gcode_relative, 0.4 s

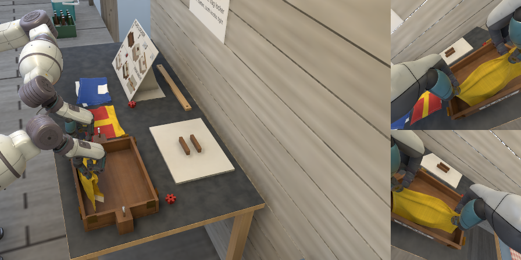R 611 -569 158, -2 0 -100, 100 1 -2, 0, tips 23 49 152, 25 69 154, 9 56 78. L 610 -391 161, 1 0 -100, -100 -1 -1, 0, tips 22 -48 152, 25 -68 154, 9 -56 79. Base. Camera 551 -1469 1050, 33 71 -62, 93 -37 7

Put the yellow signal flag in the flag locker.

T1 G91 G1 X55.5 Y0.0 Z-53.8
T2 G91 G1 X55.7 Y0.0 Z-54.3
